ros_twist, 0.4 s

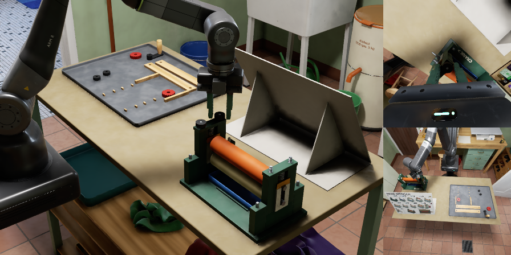R 498 -309 185, 0 1 -100, 73 -69 0, 35. Base. Camera -288 -1275 890, 50 70 -51, 81 -59 -1

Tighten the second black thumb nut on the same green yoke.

twist: {linear: {x: 0.001, y: 0.000, z: 0.001}, angular: {x: 0.00, y: 0.00, z: -0.02}}
gripper: {position: 0.000}
cmd_vel: {linear: {x: 0.000, y: 0.000}, angular: {z: 0.000}}
